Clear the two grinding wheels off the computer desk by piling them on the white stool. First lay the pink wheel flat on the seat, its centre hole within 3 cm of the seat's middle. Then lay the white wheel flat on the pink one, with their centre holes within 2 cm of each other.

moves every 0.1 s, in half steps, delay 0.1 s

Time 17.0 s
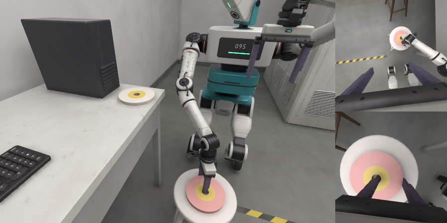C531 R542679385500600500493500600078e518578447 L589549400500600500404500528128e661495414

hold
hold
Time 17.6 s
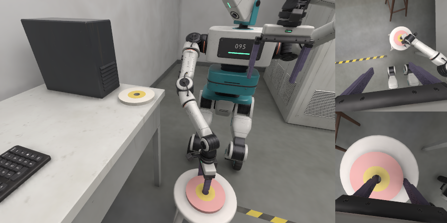C531 R542680385500600500493500600090e518578447 L589549400500600500404500528128e662495414

R496450503
R495434504
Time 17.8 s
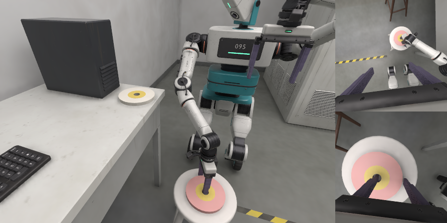C531 R542676385500600499493500600090e515577447 L589549400500600500404500528128e662495414

R489420512503504499500
R481412521503506499500
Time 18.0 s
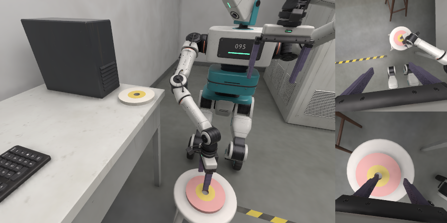C531 R541667385500600499493501600090e505572448 L589549400500600500404500528128e662495414

R473410531500506500500
R468410537502508501500
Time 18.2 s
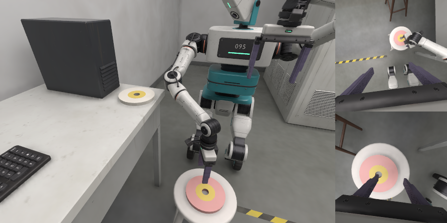C531 R539659387500600499495501600090e501569448 L589549400500600500404500528128e662495414

R465408538503510499500
R465408538503510499500
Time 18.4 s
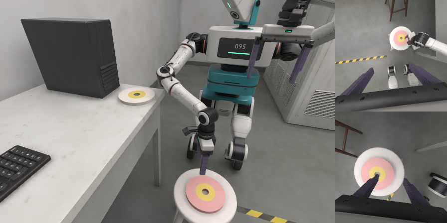C531 R536649391500600499498501600090e493565451 L589549400500600500404500528128e662495414

R465410538503508499500
R466410536503508499500
